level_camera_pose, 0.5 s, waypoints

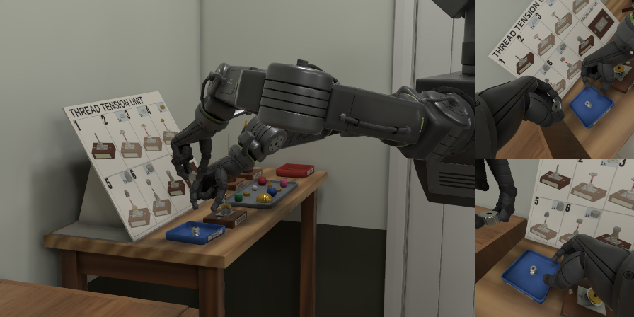R -70 354 1403, -20 84 -51, -93 0 37, 16, tips 13 19 104, 13 59 105, 6 36 62, -9 34 55, -19 34 49. L -86 271 1316, 0 100 0, 83 0 -56, 13, tips 12 -27 104, 20 -54 105, 4 -53 104, -8 -36 47, -18 -35 43. Base. Camera 409, 0 18 98, 100 0 0
R483588601480584449407500537016t500500500i500500500m500500500r500500500l500500500 L479568579500600500583500444013t500500500i500500500m500500500r500500500l500500500 B500500500

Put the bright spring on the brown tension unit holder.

R479598592481584449406500535017m500501500l501500499 L479568579500600500583500444000t503485495i498509497m501506498r500501500
